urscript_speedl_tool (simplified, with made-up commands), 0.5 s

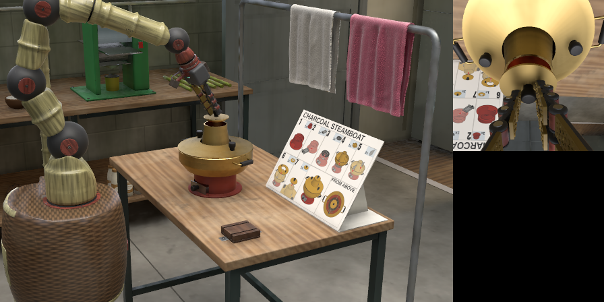R -38 551 2125, 43 86 27, -55 1 83, 20. Base. Camera 1620, 0 31 95, 100 0 0

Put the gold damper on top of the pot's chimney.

speedl(in_tool([0.007, 0.001, 0.008, 0.00, 0.00, 0.01]), a=5)
rq_move(255)
set_base([0.000, 0.000, 0.000])
